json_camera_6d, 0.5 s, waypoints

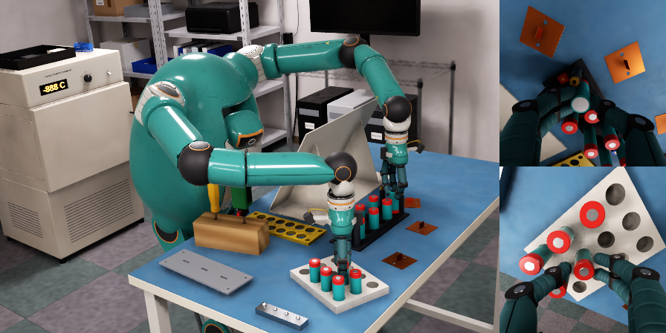R 210 222 1425, 8 93 35, 12 -36 92, 29, tips 0 -23 146, 12 22 146, -12 23 146. L 398 69 1731, 6 93 36, 23 34 -91, 16, tips 0 16 145, 12 -16 146, -12 -18 146. Base. Camera 793, -8 -93 -35
{"right": {"position": [0.210, 0.222, 1.425], "rotation": [-0.989, 0.028, 0.143, 0.123, -0.361, 0.924], "gripper": 0.029, "thumb": [0.000, -0.023, 0.146], "index": [0.012, 0.022, 0.146], "middle": [-0.012, 0.023, 0.146]}, "left": {"position": [0.398, 0.069, 1.731], "rotation": [0.970, -0.137, 0.199, 0.234, 0.339, -0.911], "gripper": 0.016, "thumb": [0.000, 0.016, 0.145], "index": [0.012, -0.016, 0.146], "middle": [-0.012, -0.018, 0.146]}, "base": [0.000, 0.000, 0.000]}

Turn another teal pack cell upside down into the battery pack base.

{"right": {"position": [0.210, 0.221, 1.425], "rotation": [-0.989, 0.029, 0.143, 0.123, -0.362, 0.924], "gripper": 0.029, "thumb": [0.000, -0.023, 0.146], "index": [0.012, 0.022, 0.146], "middle": [-0.012, 0.023, 0.146]}, "left": {"position": [0.398, 0.075, 1.733], "rotation": [0.970, -0.137, 0.198, 0.234, 0.338, -0.912], "gripper": 0.001, "thumb": [0.000, 0.000, 0.138], "index": [0.012, -0.005, 0.141], "middle": [-0.012, -0.004, 0.141]}, "base": [0.000, 0.000, 0.000]}
